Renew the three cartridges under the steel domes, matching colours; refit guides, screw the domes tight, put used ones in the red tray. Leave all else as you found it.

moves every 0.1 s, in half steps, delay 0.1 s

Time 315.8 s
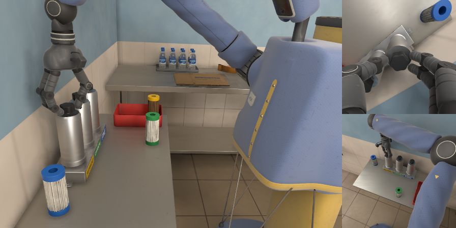C523 R426568425495600500445497416044t500465676i515532677m485532677e483469522

R501498498504398501500
R501496498504396501500e521474486
R502498499504396501500
R503496497504398501500e528470480
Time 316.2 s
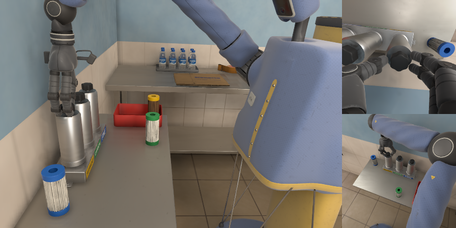C523 R426568425495600500520501402046t500465676i515533678m485533678e488463519

R504498499506398500500
R501496498506398500500
R501498498504396501500e527474478
R502498499504396501500
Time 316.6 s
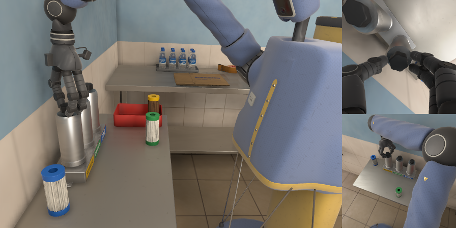C523 R426568425495600500583504444046t500465676i515533678m485533678e495456515

R504496499504398501500
R503498497504398501500e532476471
R501496498504398501500
R501496498504396501500
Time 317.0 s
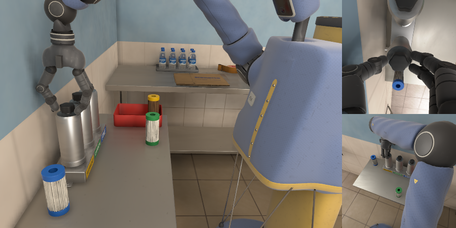C523 R426569425495600500598505519046t500465676i515533678m485533678e503449510

R502496499504402499500t500503501i500496500m500496500
R502498499503436495500t500511501i500489500m500488500
R502498499502476491500t500512500i500489500
R499498498500496492500t500506498i500495499m500496499
